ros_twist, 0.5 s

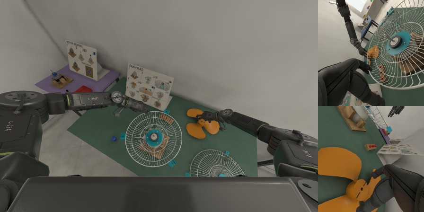R 511 -338 67, 23 -10 -97, 38 92 0, 79, tips 13 -7 104, 19 82 106, 5 86 105, -9 33 56, -18 33 50. L 502 114 201, 30 -13 -94, 18 98 -8, 70, tips 13 3 104, 19 -80 106, 5 -81 106, -8 -34 55, -18 -33 50. Base. Head 0 54. Camera 127 -1 789, 58 0 -81, 0 -100 0

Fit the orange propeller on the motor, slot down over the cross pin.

right_twist: {linear: {x: 0.000, y: 0.000, z: 0.000}, angular: {x: 0.00, y: 0.00, z: 0.00}}
right_gripper: {position: 0.079}
right_thumb: {thumb_x: 0.000, thumb_y: 0.000, thumb_z: 0.000}
right_index: {index_x: 0.000, index_y: 0.000, index_z: 0.000}
right_middle: {middle_x: 0.000, middle_y: 0.000, middle_z: 0.000}
right_ring: {ring_x: 0.000, ring_y: 0.000, ring_z: 0.000}
right_little: {little_x: 0.000, little_y: 0.000, little_z: 0.000}
left_twist: {linear: {x: 0.022, y: 0.042, z: -0.012}, angular: {x: -0.33, y: 0.20, z: 1.06}}
left_gripper: {position: 0.071}
left_thumb: {thumb_x: 0.000, thumb_y: 0.000, thumb_z: 0.000}
left_index: {index_x: 0.000, index_y: 0.000, index_z: 0.000}
left_middle: {middle_x: 0.000, middle_y: 0.000, middle_z: 0.000}
left_ring: {ring_x: 0.000, ring_y: 0.000, ring_z: 0.000}
left_little: {little_x: 0.000, little_y: 0.000, little_z: 0.000}
cmd_vel: {linear: {x: 0.000, y: 0.000}, angular: {z: 0.000}}
head: {pan: 0.00, tilt: 0.00}
